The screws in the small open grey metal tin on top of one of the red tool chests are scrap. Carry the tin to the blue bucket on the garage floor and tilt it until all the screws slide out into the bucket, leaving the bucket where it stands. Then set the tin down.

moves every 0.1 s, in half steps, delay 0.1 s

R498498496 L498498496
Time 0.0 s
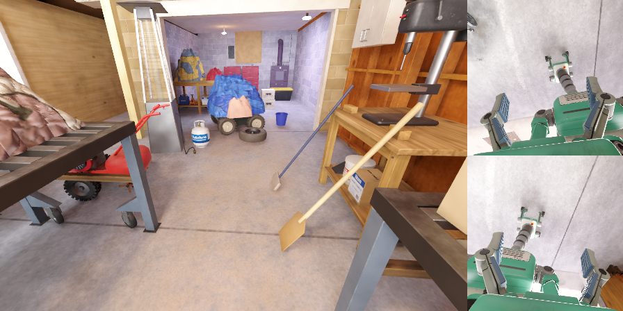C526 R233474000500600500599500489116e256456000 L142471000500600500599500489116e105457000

E504510
E513535
E526568
E539599
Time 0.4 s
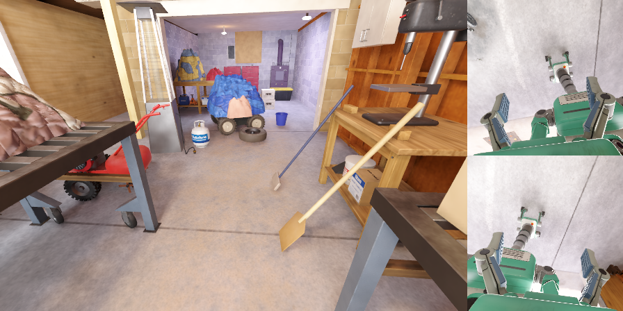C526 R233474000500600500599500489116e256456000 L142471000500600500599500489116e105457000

E546617
E546618
E539601
E526568
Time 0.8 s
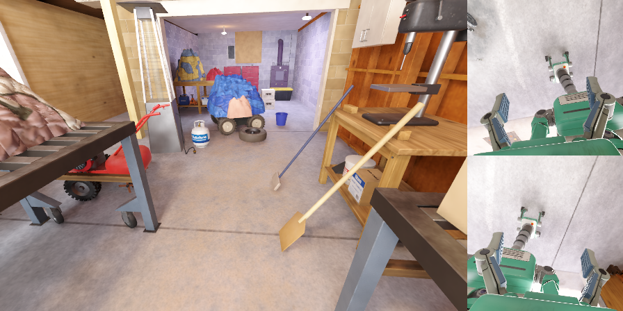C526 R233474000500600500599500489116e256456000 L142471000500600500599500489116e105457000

hold
hold
hold
hold
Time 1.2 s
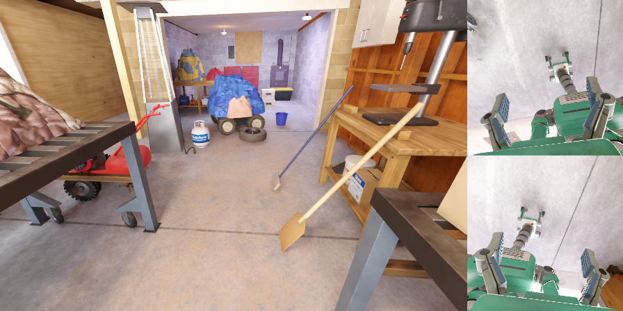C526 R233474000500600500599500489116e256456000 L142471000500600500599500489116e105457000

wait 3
B502500500
B507500500
B513500500
B519500499
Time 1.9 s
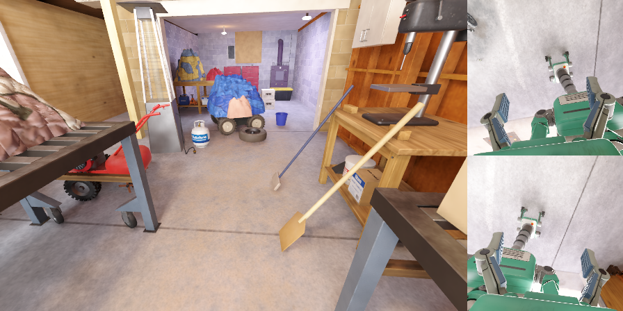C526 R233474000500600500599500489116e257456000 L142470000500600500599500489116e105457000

B525500499
B532500499
B538499499
B543499499
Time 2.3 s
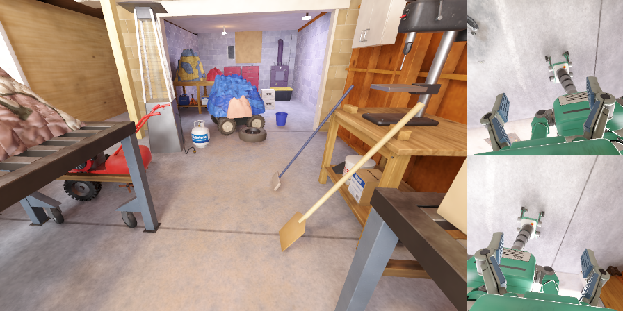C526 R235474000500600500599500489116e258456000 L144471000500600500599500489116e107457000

B547499499
B552500499
B556500498
B560500498
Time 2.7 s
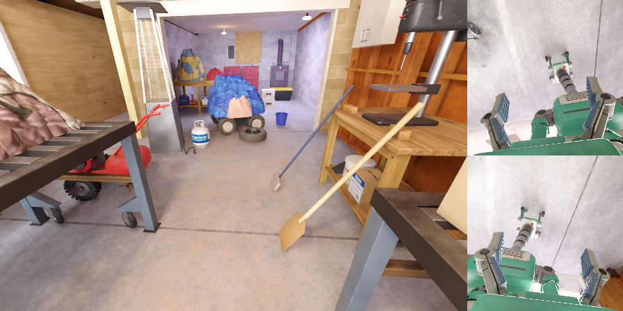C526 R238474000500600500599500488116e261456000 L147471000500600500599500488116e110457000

B564499498
B567499498
B569499498
R502498500 B570500499
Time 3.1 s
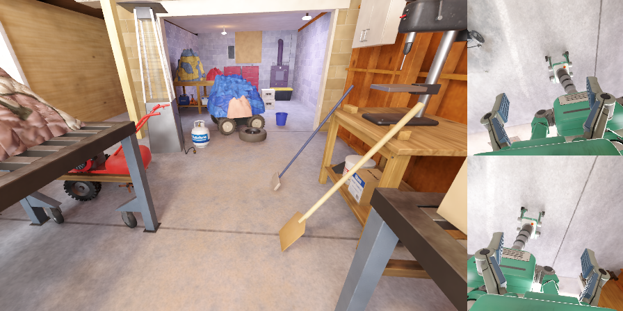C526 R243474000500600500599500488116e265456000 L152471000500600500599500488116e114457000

B572500498
B573499498
B574499498
B574499498
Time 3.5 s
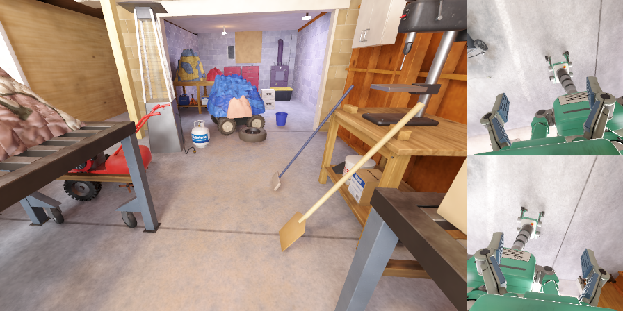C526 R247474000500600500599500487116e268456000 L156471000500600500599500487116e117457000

B572499498
B571499498
L501496494 B569499498
B567500498
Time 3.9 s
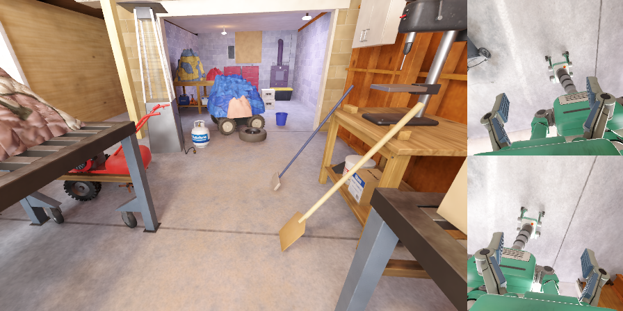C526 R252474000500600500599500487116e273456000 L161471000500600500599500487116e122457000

B564500499
B561500499
B557499498
B553499498
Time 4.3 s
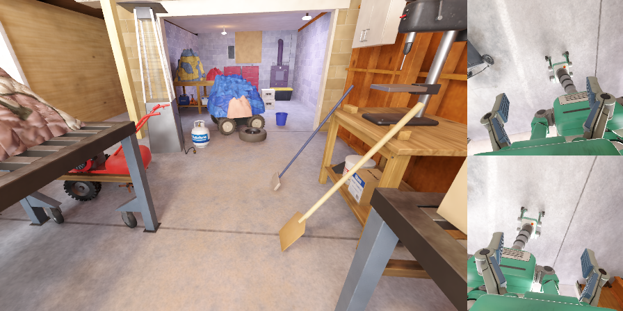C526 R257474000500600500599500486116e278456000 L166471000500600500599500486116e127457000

B548499499
B543500499
B538500499
B533500499
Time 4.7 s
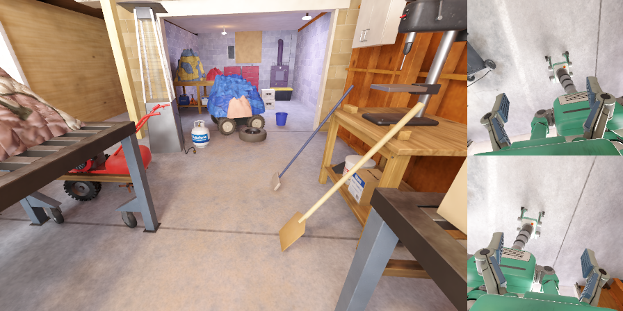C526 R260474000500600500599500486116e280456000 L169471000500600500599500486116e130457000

B526500499
B520500499
B515500500
B508499500
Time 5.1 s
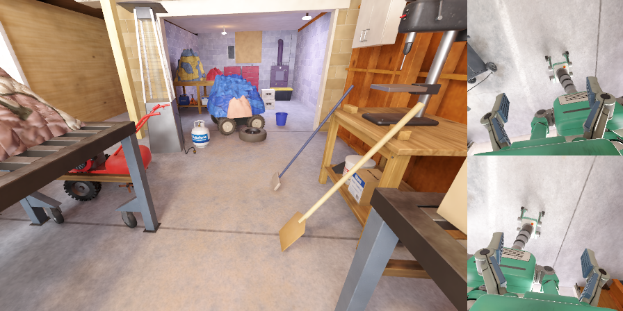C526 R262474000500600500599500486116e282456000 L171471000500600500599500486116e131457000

B503500500
B504500500
B510500500
B517500499
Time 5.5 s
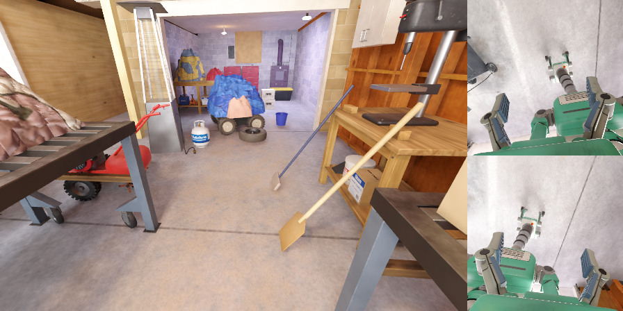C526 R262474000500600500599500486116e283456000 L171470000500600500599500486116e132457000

B523500499
B529500499
B535499500
B541499499
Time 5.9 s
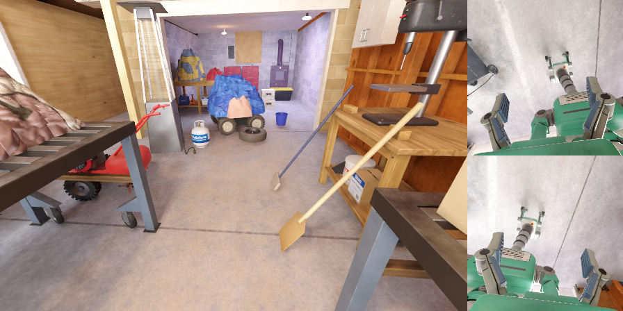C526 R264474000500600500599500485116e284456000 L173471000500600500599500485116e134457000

B545499499
B549500499
B554500499
B559500498
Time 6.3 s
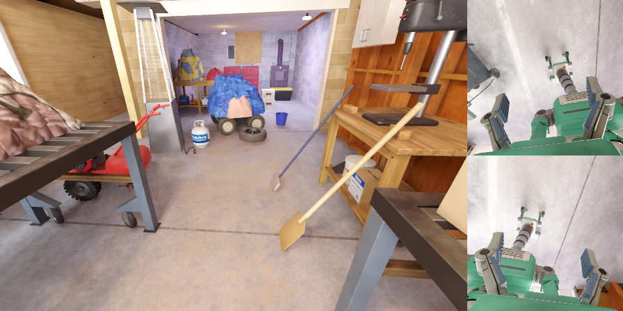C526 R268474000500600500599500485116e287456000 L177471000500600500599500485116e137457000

B563500498
B565499498
B568499499
B570499499
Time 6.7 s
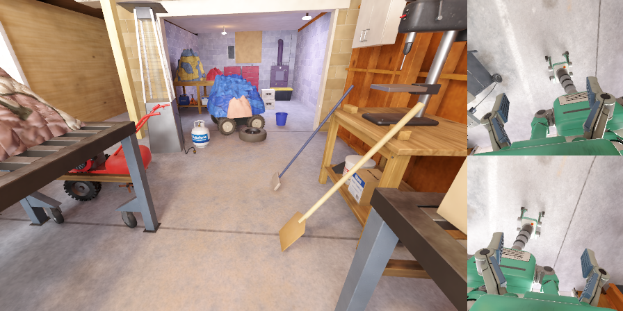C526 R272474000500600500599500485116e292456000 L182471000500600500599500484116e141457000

B572499498
B573499498
B573499498
B573499498
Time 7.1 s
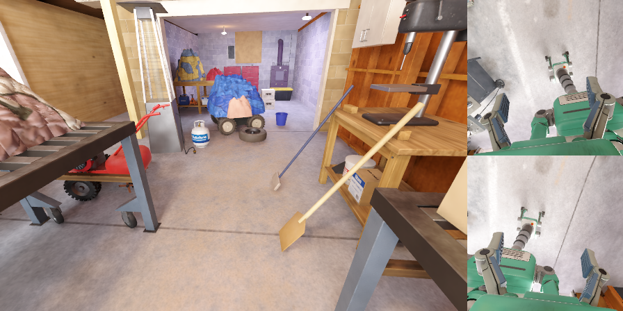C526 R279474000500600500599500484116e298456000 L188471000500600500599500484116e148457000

B573500498
B572500498
B571500498
B569499499
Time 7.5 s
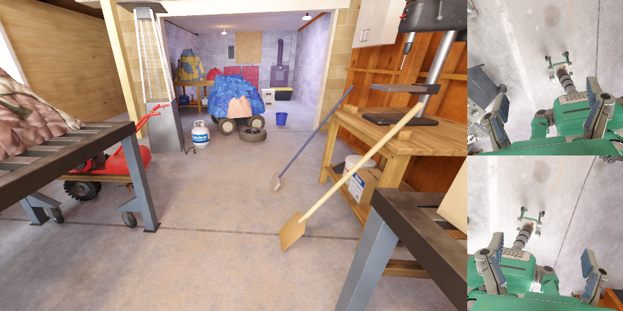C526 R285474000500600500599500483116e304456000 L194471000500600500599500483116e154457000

B566499499
B563499498
B559500498
B555500499
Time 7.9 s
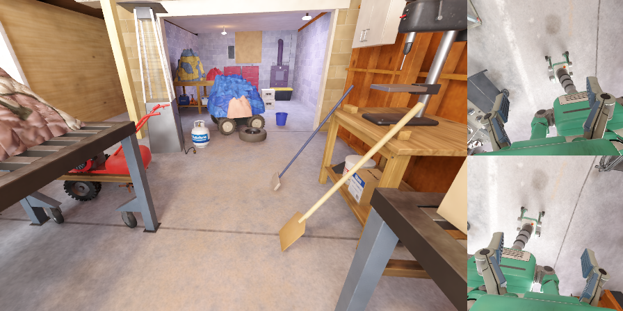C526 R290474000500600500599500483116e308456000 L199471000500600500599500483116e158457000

B551499499
B546499499
B541500499
B536500499
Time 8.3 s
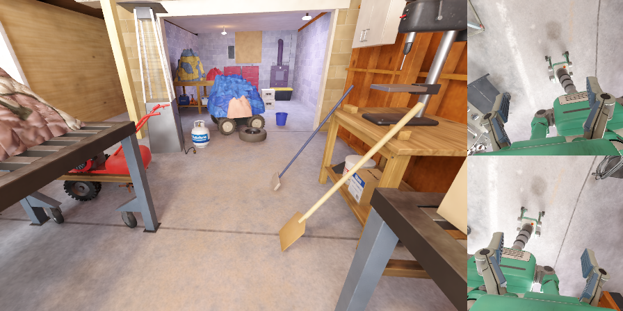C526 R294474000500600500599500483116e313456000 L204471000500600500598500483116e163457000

B531500499
B525500499
B519500500
B512500500
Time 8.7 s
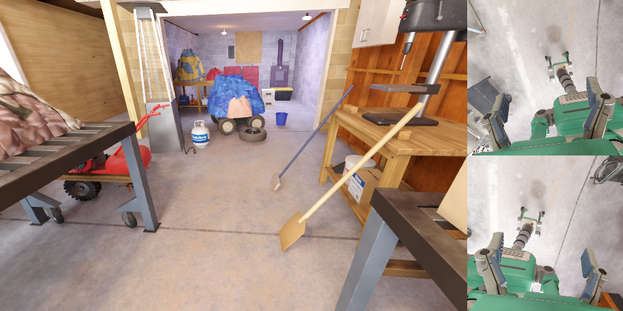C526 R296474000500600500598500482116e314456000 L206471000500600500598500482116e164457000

B506500500
R499496492 B502500500
B503500500
B506500500
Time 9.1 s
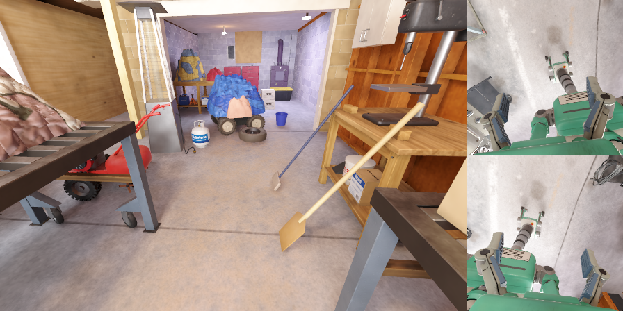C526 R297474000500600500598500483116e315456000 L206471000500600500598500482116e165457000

B510500500
B514500500
B518500500
B521500500
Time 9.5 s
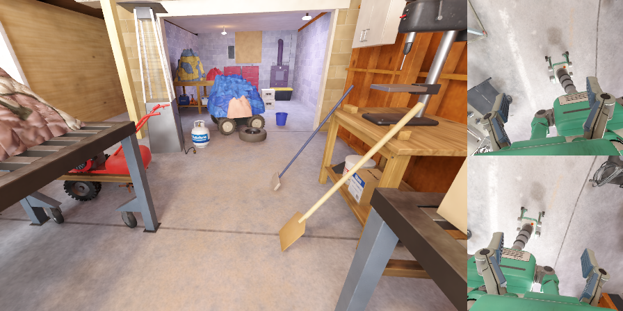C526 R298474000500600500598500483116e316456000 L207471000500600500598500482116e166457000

B524500500
B527500500
B530500500
B533500500
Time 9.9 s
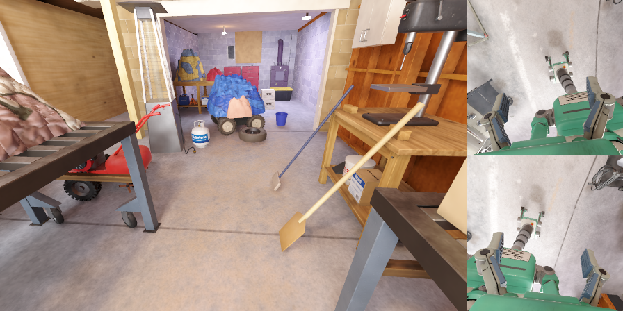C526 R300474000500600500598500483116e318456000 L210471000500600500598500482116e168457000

B537500500
B540499500
B543499500
B545500500
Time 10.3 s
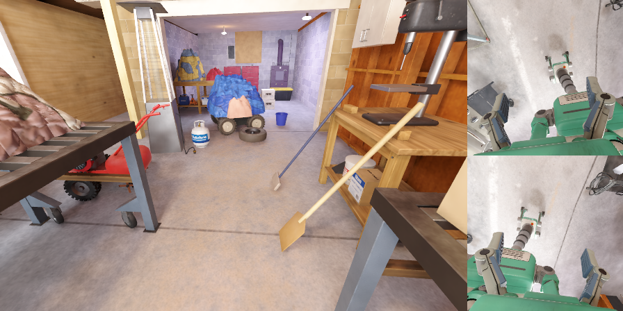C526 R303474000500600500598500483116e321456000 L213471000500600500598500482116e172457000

B547500500
B550500500
B553500500
B556500500
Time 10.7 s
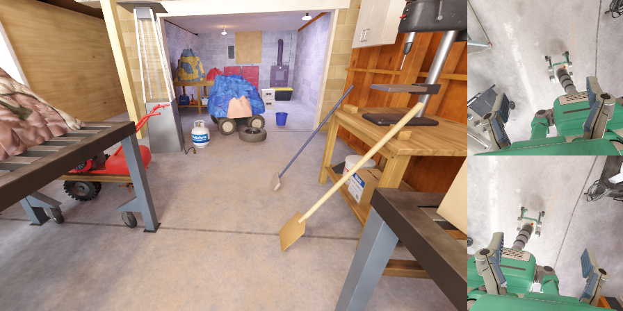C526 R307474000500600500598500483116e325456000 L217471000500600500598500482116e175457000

B558500500
B560500501
B562500501
B564500500
